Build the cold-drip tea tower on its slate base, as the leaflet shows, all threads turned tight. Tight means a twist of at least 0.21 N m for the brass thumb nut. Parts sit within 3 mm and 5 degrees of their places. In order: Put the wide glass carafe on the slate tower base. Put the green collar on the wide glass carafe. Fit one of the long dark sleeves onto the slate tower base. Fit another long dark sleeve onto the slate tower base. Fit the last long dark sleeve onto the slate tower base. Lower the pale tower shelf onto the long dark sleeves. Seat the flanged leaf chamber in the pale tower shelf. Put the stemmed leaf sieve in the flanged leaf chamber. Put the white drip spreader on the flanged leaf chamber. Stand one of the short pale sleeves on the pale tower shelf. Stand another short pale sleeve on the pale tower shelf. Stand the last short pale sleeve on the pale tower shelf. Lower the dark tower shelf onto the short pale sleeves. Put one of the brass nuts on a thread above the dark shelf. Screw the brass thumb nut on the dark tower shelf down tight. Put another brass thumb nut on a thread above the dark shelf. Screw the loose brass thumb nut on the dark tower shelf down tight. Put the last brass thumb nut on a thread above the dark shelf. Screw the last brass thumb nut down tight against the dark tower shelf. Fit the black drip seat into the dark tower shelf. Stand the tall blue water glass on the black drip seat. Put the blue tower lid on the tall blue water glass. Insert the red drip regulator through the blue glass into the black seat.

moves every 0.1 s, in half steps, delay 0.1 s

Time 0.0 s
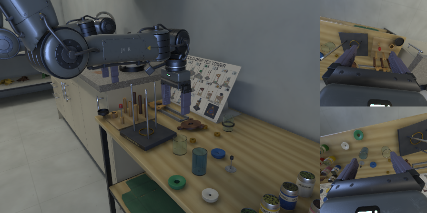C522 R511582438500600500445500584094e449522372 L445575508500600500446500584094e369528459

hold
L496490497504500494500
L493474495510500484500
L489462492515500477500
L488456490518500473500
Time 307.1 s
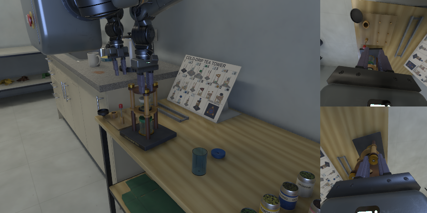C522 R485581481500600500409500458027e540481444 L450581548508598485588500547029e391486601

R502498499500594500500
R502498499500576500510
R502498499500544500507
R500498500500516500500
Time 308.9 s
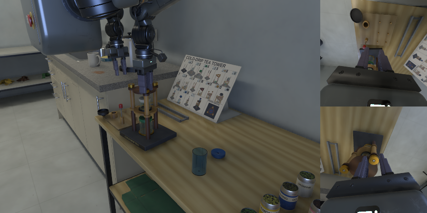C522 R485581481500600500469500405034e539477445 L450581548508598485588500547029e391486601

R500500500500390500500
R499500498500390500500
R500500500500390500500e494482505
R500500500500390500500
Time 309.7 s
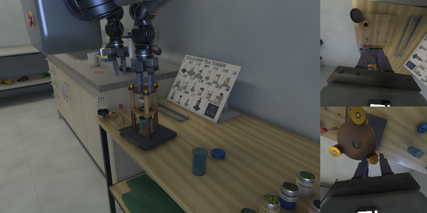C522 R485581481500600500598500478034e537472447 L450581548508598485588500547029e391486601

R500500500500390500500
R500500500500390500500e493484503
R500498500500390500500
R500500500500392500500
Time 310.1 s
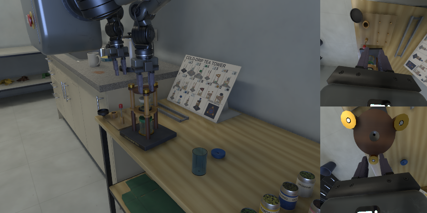C522 R485581481501600500581500558034e535468448 L450581548508598485588500547029e391486601

R500500500500392500500e495482503
R500500500500390500500
R500500500500390500500
R500500500498390501500
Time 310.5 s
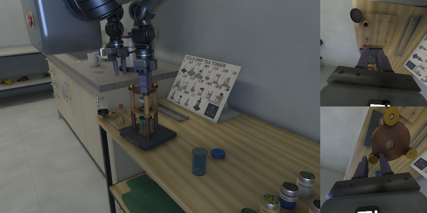C522 R485581481501600500512500599034e533465449 L450581548508598485588500547029e391486601

R500500500500392500500e491482504
R500500500500406500500
R500500500500426500483
R500500500500456500500
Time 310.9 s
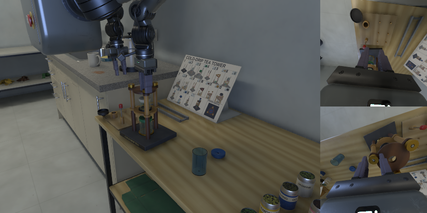C522 R485581481500600500446500584034e532463450 L450581548508598485588500547029e391486601

R500500500500484500500
hold
hold
hold
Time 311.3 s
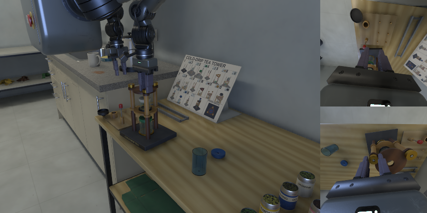C522 R485581481500600500431500572027e532462450 L450581548508598485588500547029e391486601

hold
hold
R500500500500544500500
R500500500500588500500
R500500500500604500500e505510497
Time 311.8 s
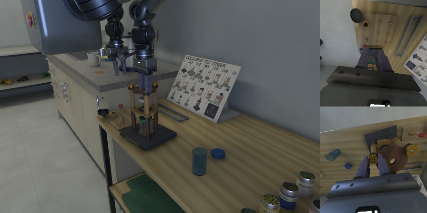C522 R485581481500600500458500591027e533464449 L450581548508598485588500547029e391486601

R500500500500606500500
R500500500500606500500
R500498500500606500500
R500498500500606500500e505510497
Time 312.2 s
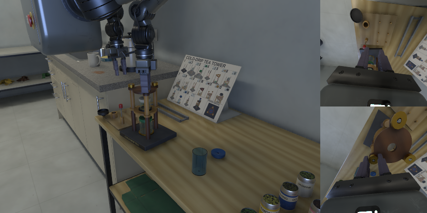C522 R485581481501600500527500596027e534466449 L450581548508598485588500547029e391486601

R500498500500606500500
R500498500500606500500
R500498500500606500500e506510495
R501498502500606500500
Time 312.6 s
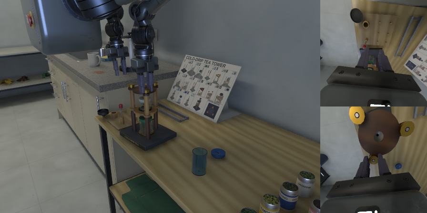C522 R485581480501600500592500538027e536470448 L450581548508598485588500547029e391486601

R501498502500606500500
R501498502502606499500e506510495
R501498502502606499500
R501498502500606500500
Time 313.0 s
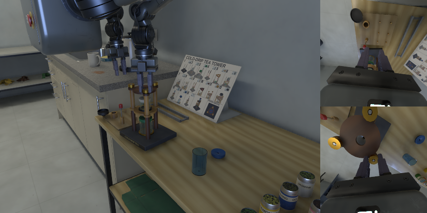C522 R485581480500600500595500469027e537472447 L450581548508598485588500547029e391486601

R501498502500604500500e505508496
R503498501502606499500
R503498501502606499500
R503498501500606500500e505510496
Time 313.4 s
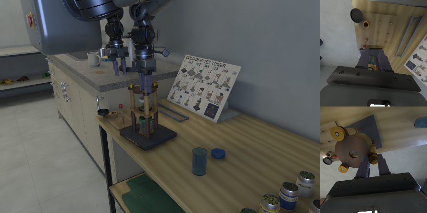C522 R484581481500600500544500410027e538475446 L450581548508598485588500547029e391486601

R503498501500606500500
R503498501500606500500
R500498500500606500500e503508496
R498498501500606500500
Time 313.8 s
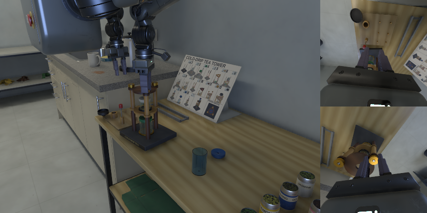C522 R485581481500600500466500406027e539478445 L450581548508598485588500547029e391486601

R500498500500608500500
R500500500500608500500
R500500500500604500500e502508499
R501500502500594500500
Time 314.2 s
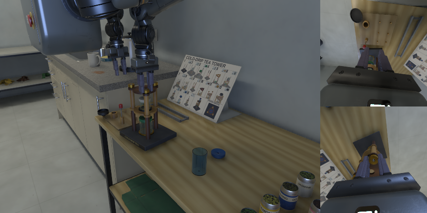C522 R485580481500600500406500467028e540481444 L450581548508598485588500547029e391486601

R501500502500578500500
R502500499500546500500
R502500499500518500500
hold
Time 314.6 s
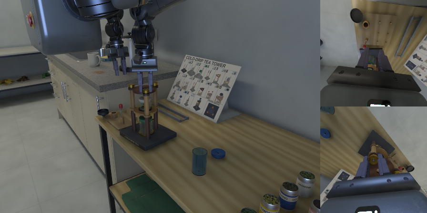C522 R485580481500600500400500504027e540482443 L450581548508598485588500547029e391486601

hold
R500500500500502500510
hold
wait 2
R500498500 L499502503500498500540
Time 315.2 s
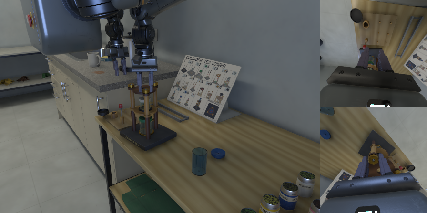C522 R485580481500600500400500504037e540482443 L450581548508598485588500547029e391486601

R500480500 L489514514501492502540
R504460500500498500500 L479526530502484504540e464530500
R523456498502492499500 L467540543504476505540
R547464495503486501500 L460552546504470505540
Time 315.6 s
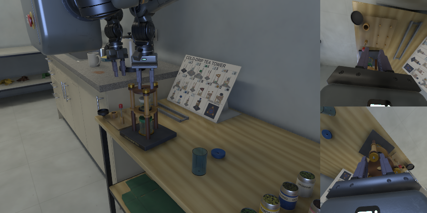C522 R485576481500600500400500504037e540479442 L448584551508599486585501552029e387489600

R570484493505480502500e519486415 L458556538504468505535e450536493
R586506489505474502500e522500403 L458556527505466506500e462532490
R590516479507470501500 L458554514505466506500
R583518469508470503500 L459554502505466506500
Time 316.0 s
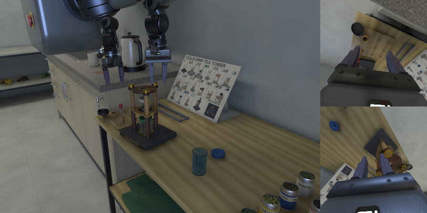C522 R502573479498600504401499486037e545477419 L438598560506599492568502574077e375497599

R564518453507470501500 L459556489505466506500e496528497
R546516440507470501500 L461556474505468506500e511532499
R530516430507470501500 L461556461505468506500e523534502
R521516423507468501500 L464552453505468506500e529544499
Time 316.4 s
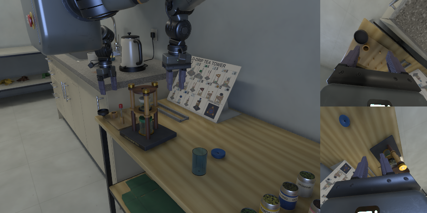C522 R515576467495599509407499464037e544482395 L429610556503600497547501588077e377504599

R511516417508468503500 L471542454504474505500e529540499
R504514416507472501500 L479532461504480503500
R499512429505476502500 L488518479
R498510450503482501500
